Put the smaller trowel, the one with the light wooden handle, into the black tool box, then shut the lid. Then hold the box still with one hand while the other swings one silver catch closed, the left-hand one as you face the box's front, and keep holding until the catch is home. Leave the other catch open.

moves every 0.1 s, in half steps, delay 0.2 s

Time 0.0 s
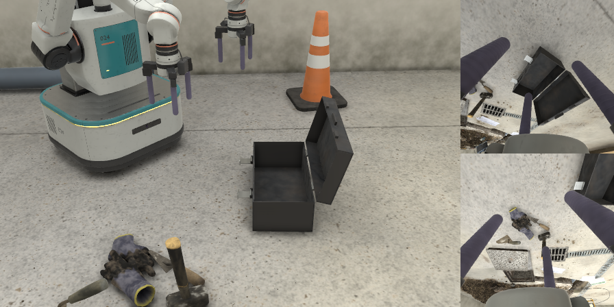C531 R450652573500600500572500570116e373552622 L502652665500600500572500570116e424544706

hold
R499506502 L500506500
R499520502e501520498 L500520500e503518497
R500534500e501538498 L499536502e501536498
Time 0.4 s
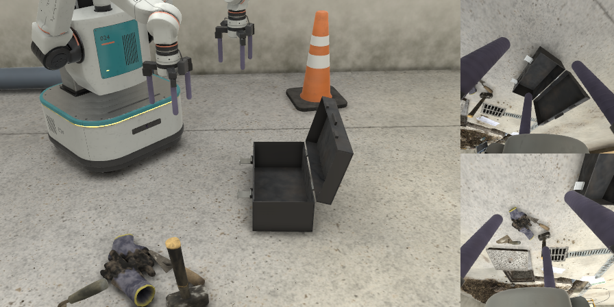C531 R450652573500600500572500570116e373552622 L502653665500600500572500570116e424544706

R500542500e501544498 L499542502e500544500
R500534500e500542500 L500536503e499540502
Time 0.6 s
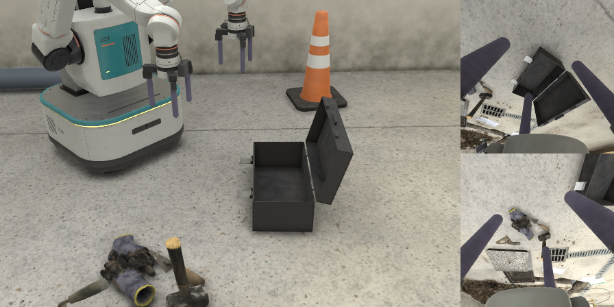C531 R450655573500600500572500570116e373554622 L502656665500600500572500570116e425545705

R500522503e500528500 L502524501e500528500
L500508500
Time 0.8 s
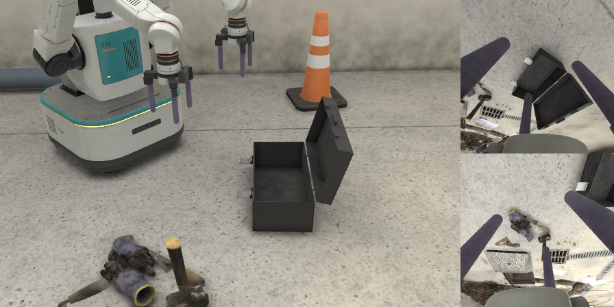C531 R450660573500600500572500570116e374559622 L502660665500600500572500570116e425550705

hold
R500500500
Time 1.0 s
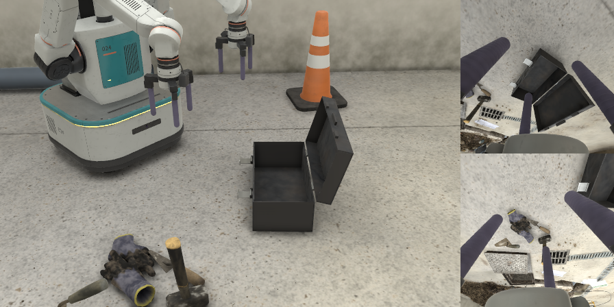C531 R450662573500600500572500570116e373562622 L502662665500600500572500570116e424554706

hold
hold
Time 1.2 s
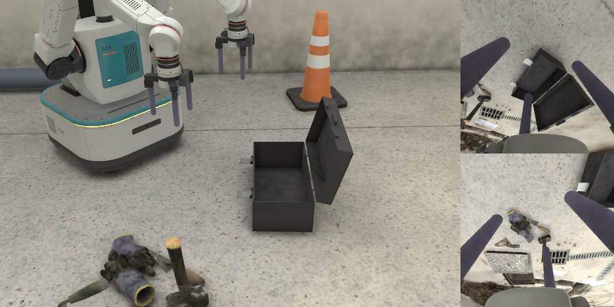C531 R450661573500600500572500570116e373562622 L502662665500600500572500570116e424554706

R500518484498492499500
R503538466496482499493
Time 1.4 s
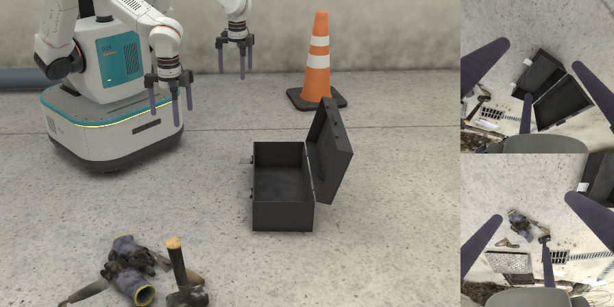C531 R450662573500600500572500570116e373562622 L502662665500600500572500570116e424554705

R504556449494474498500
R506566437493468496489
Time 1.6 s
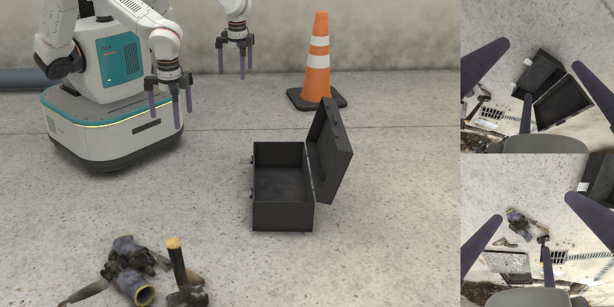C531 R450664570500600500569500573116e374563621 L502662665500600500572500570116e424554705

R504572433493466496500
R506574431493466496495
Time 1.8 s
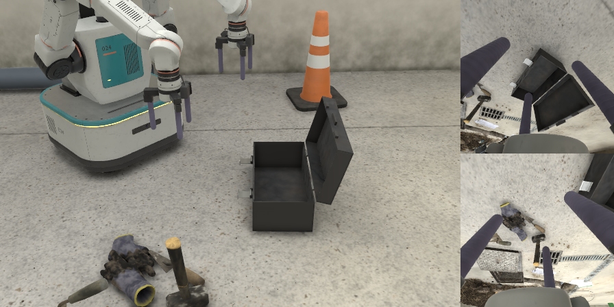C531 R451671564501600498560501580108e375565616 L502662665500600500572500570116e424554705

R506574431493466496500
R506574431493466496496
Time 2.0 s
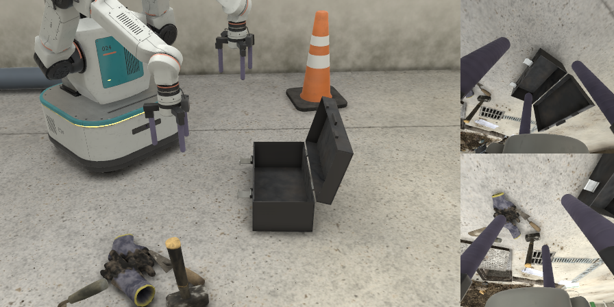C531 R451679556503600496549502587101e376570609 L502662665500600500572500570116e424554705

R506572431492466494500
R506572431492466494495
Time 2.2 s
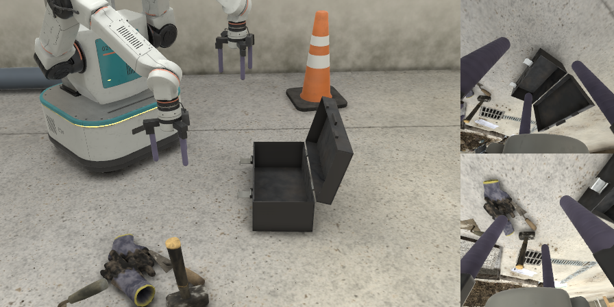C531 R452688548505600494537504593097e378575603 L502662665500600500572500570116e424554706

R508572431491466495500
R508572431491466495496
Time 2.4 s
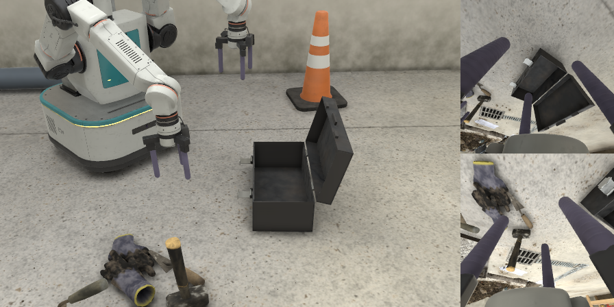C531 R452696541508599493525505597092e378581596 L502662665500600500572500570116e424554706

R506572431491464495500
R506574431491464495495
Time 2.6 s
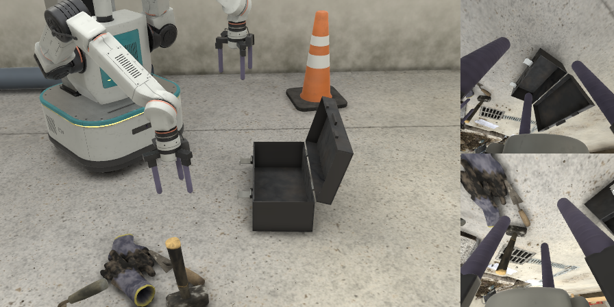C531 R453704533510599491512508599088e379588589 L502662665500600500572500570116e424554706

R508574431493466496500
R508572431493466496496
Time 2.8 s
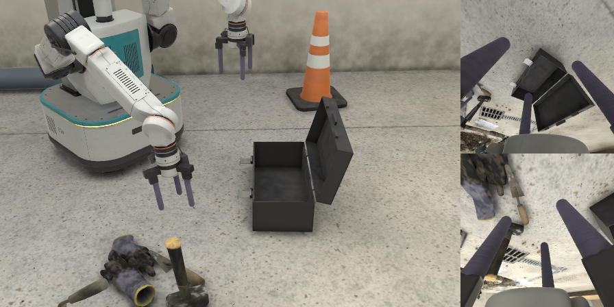C531 R454713525513599490498510599083e378596583 L502662665500600500572500570116e424554706

R507570433491468495500
R508564438492470494500
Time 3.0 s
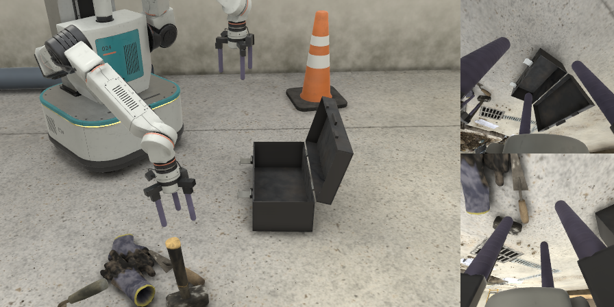C531 R455721518515598490485512598079e379606578 L502662665500600500572500570116e424554706

R505548454494476495500
R502530470494486498500
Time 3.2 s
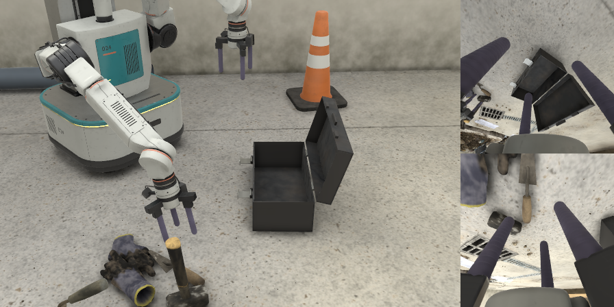C531 R455729510518598489473515595078e379617574 L502662665500600500572500570116e424554706

R503510487496492499500
R503502497498498499500
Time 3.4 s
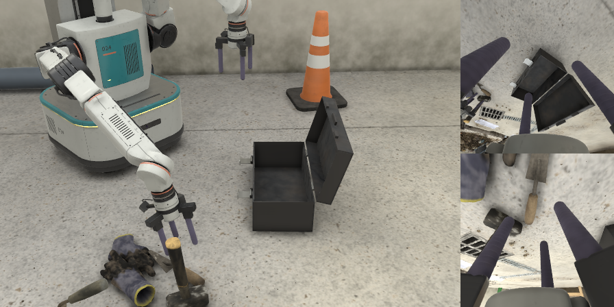C531 R455734506520597490466517593078e378625572 L502662664500600500572500570116e424554706

hold
hold
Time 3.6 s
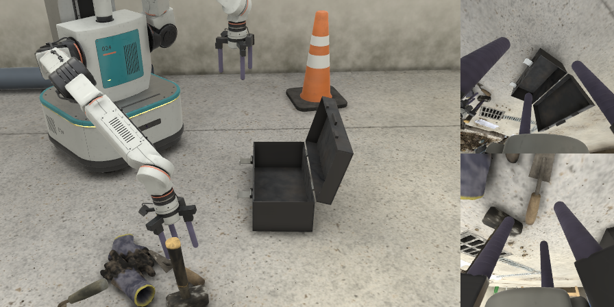C531 R456735505520597489464518592078e379628571 L502662665500600500572500570116e424554706

hold
hold
hold
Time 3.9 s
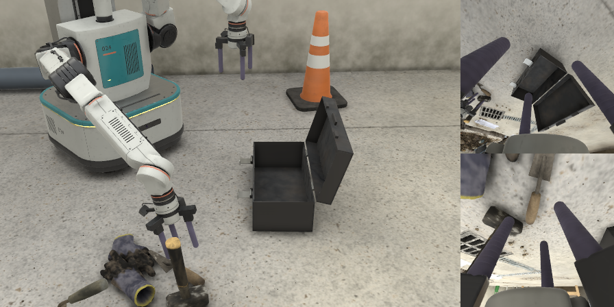C531 R456735505521597489465518592078e379628571 L502662665500600500572500570116e424554706

R502496501
hold
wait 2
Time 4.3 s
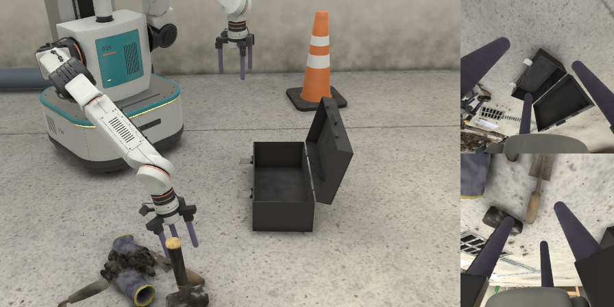C531 R456735505521597489465518592078e379628571 L502662665500600500572500570116e424554706

R504518498
R507542495
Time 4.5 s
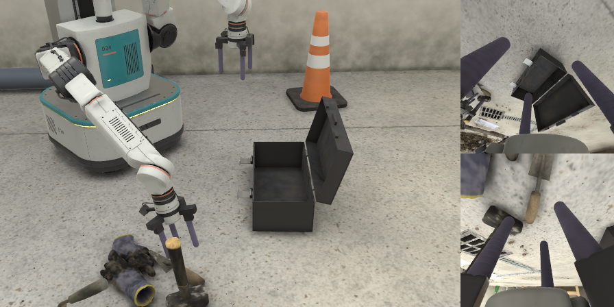C531 R456734505521597489465518592078e379628571 L502662665500600500572500570116e424554706

R510566495
R515570492
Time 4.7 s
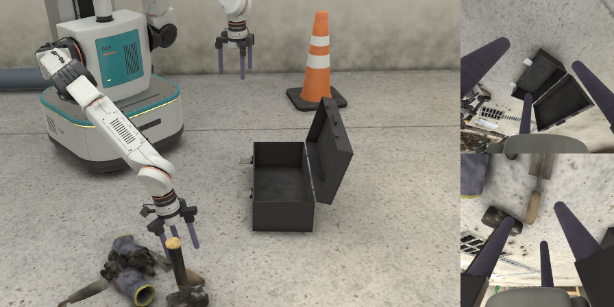C531 R457737504520597489465518592078e379629572 L502662665500600500572500570116e424554706

R512564492
R511546493
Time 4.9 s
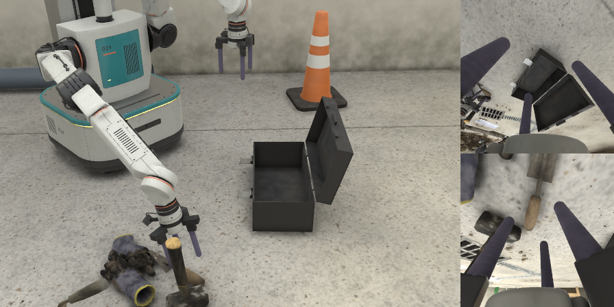C531 R458745504520597489465518592078e382637572 L502662665500600500572500570116e424554706

R508532494
R507526498
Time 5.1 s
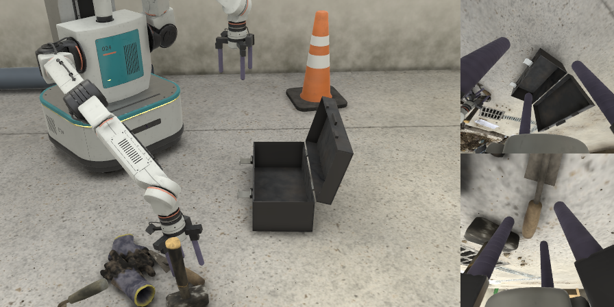C531 R459752503520597489465517592078e385646574 L502662665500600500572500570116e424554706

R503514500
hold
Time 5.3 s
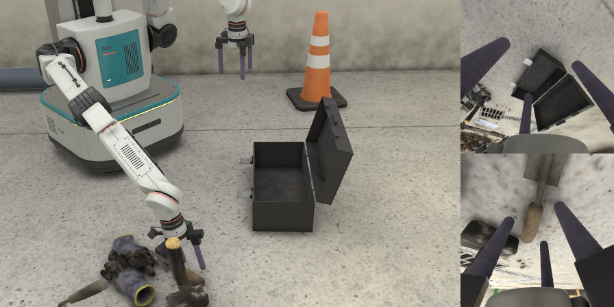C531 R460755502520597489465518592078e386653576 L502662665500600500572500570116e424554706

hold
R497498500500500500460
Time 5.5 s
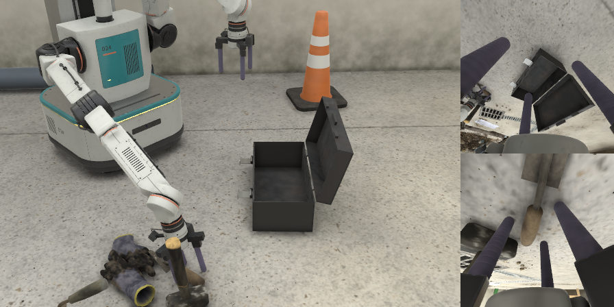C531 R460756502521597489465518592078e387656577 L502662665500600500572500570116e424554706

R499498502500500500460
R500498500500500500460
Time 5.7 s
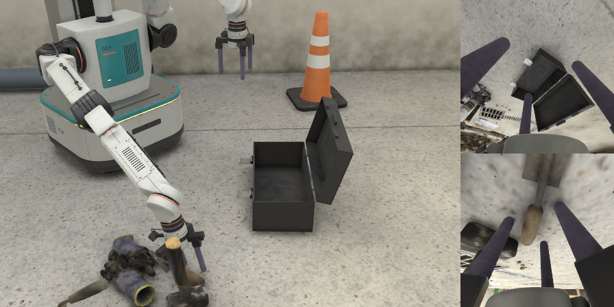C531 R460756502521597489465518592078e387656577 L502662665500600500572500570116e424554706

hold
R499500502
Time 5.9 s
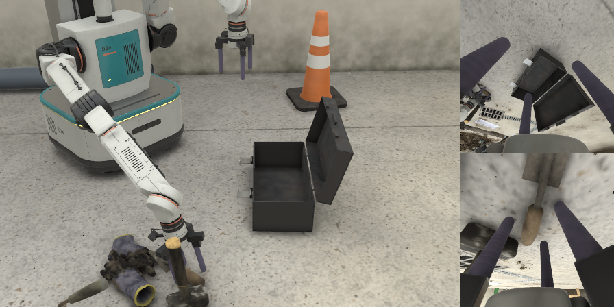C531 R460756502521597489465518592078e387656577 L502662665500600500572500570116e424554706

hold
hold
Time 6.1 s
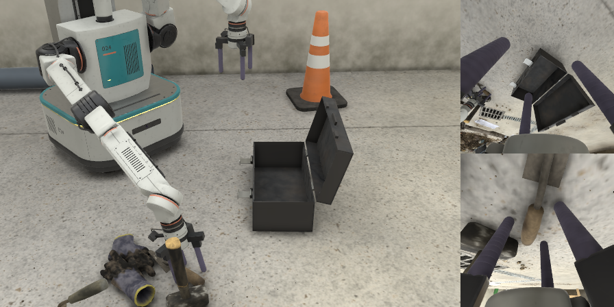C531 R460756502521597489465518592078e387657577 L502662665500600500572500570116e424554706

R499498502500500500460
R499498502500500500460
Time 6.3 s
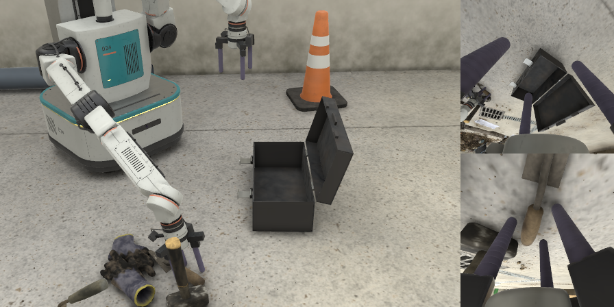C531 R460756502521597489465518592057e387656577 L502662665500600500572500570116e424554706

R499498502499500502490
R499498502499500502490
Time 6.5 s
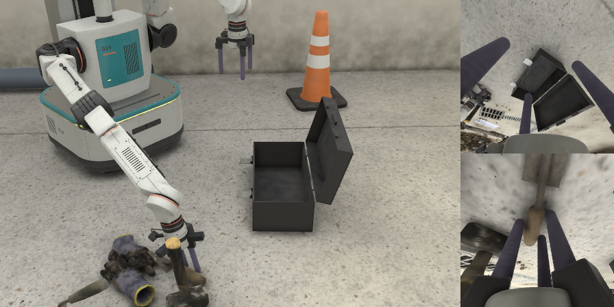C531 R460756502521597489465518592043e387656577 L502662665500600500572500570116e424554706

R499498502500500500490
hold
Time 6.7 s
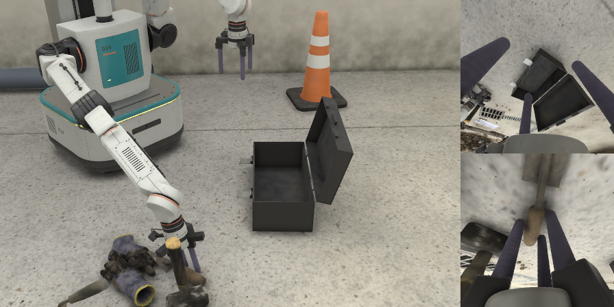C531 R460756502520597489464518592043e387656577 L502662665500600500572500570116e424554706

hold
hold
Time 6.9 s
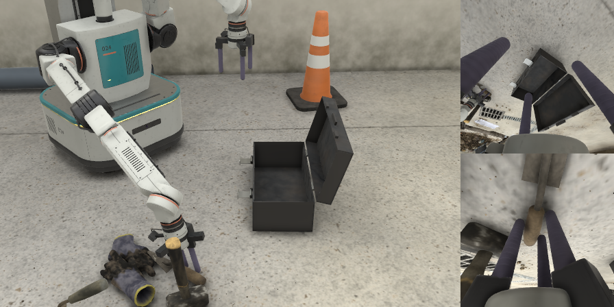C531 R460756502521597489465518592043e387656577 L502662665500600500572500570116e424554706

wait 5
R497470503 L522502492497498497500
R499440504 L548506483497496495495
R508410506501502498500 L570508476496496492500
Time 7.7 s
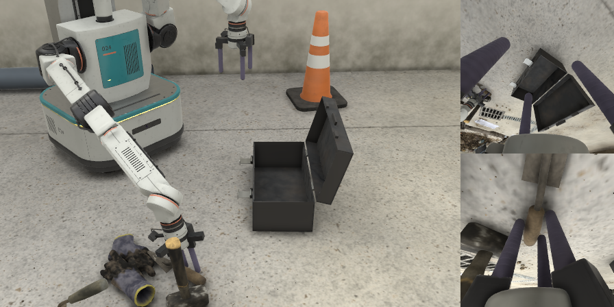C531 R460756502520597489465518592043e387656577 L502662665500600500572500570116e424554706

R516404521503506497500 L587510466495494490493
R535408543504512493500 L592510463493494489500
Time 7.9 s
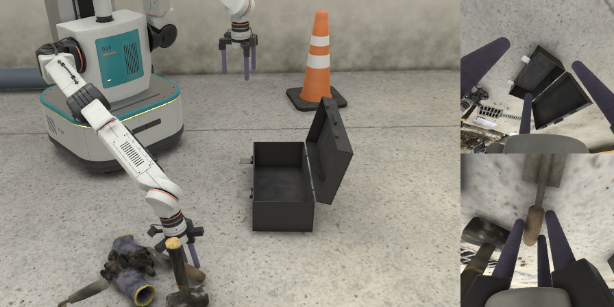C531 R460750502521597488465519592043e386647574 L507663663502600499571499571114e428555704

R550426561509516489500 L595512465495494488497
R563448571510520488500 L596512464493494486500e555532460
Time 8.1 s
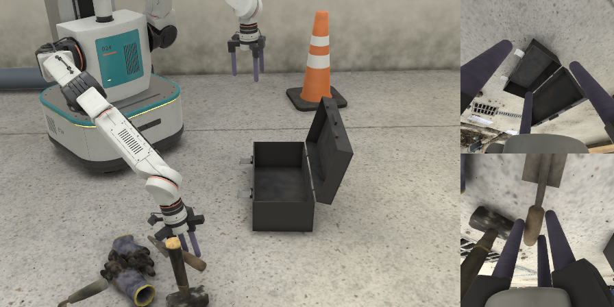C531 R462740504522597489467518593043e384636573 L516664659505600498569498572107e435557701

R569460579510522485500e513458516 L596510461493492486496
R571466584509522484500 L596510461493492486500
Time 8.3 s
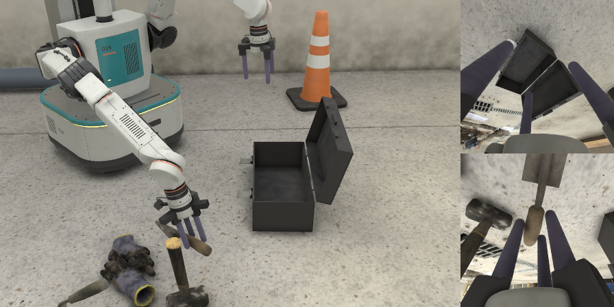C531 R468731511525596490474517595043e384627575 L527665655509600496567497574104e442559697

R572466582510522482500 L596510464493494486497
R571468581511522483500 L596510464493494486500
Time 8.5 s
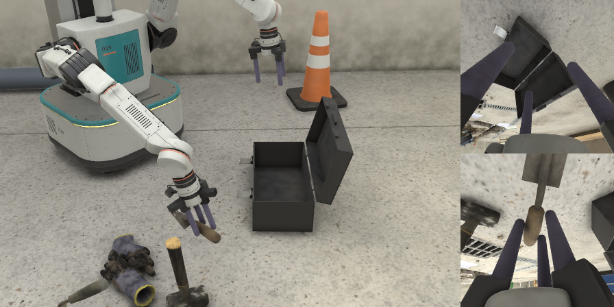C531 R475727519530595491483515597043e386622577 L537666650514599494565496576100e448563693

R571470581510522485500 L596508464493494486496
R572472582509522484500 L595510462493494486500
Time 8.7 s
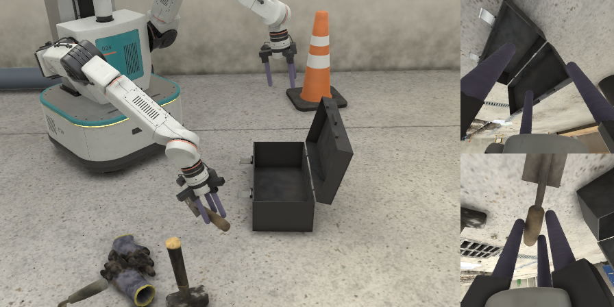C531 R483723529535593491493512599043e388617580 L548668646518598492563494577097e454568690

R572474582509522484500 L595508462493492486497
R573476580511524483500 L592508463493492489500
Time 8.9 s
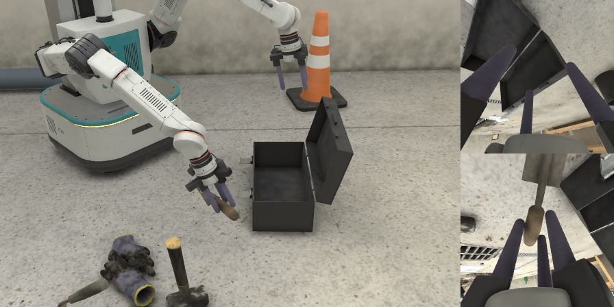C531 R491720538540591492502508600043e391613584 L559669642522597491561493579093e461573688

R567480575510522485500 L582508468493494489500
R541488548506512490500e517498520 L551506480
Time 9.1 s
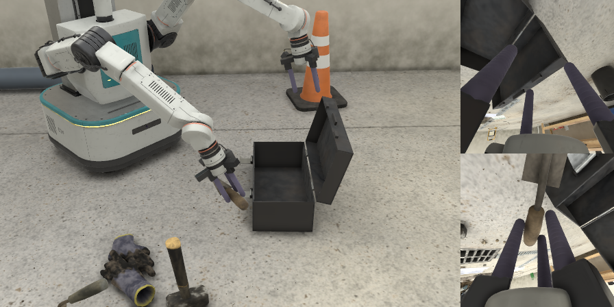C531 R500717547545589491511505599043e395610589 L569670638527596490558492581090e468579685

Re495508490
R500496500e488514477
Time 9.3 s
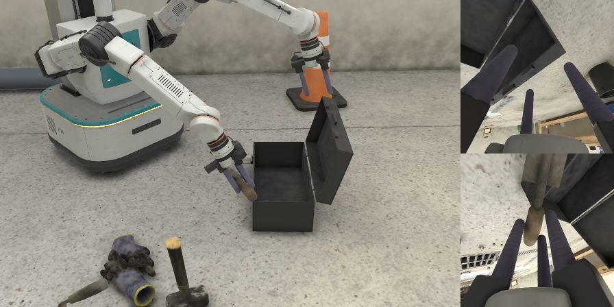C531 R507715555549587490521500598043e399608594 L578671634530595489556492582090e474585684

R498498499500500500500e487514478
Re487516478
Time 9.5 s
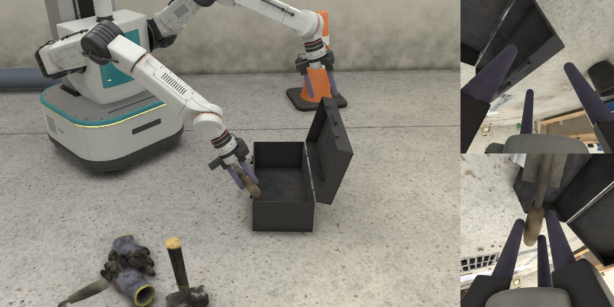C531 R509715557550586490522498598043e399608594 L581671633531594488556492583090e475587683

Re487516478
Re488518480
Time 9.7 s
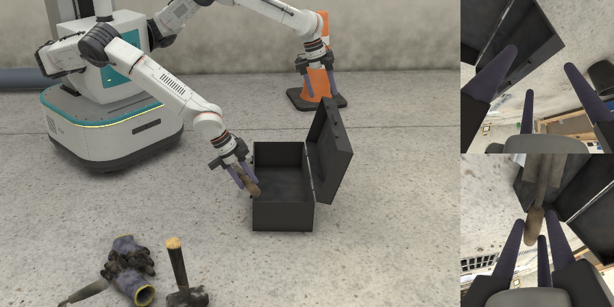C531 R509715557550586490522498598043e398609591 L581671633531594488556492583090e475587683

Re487518481
Re488520480
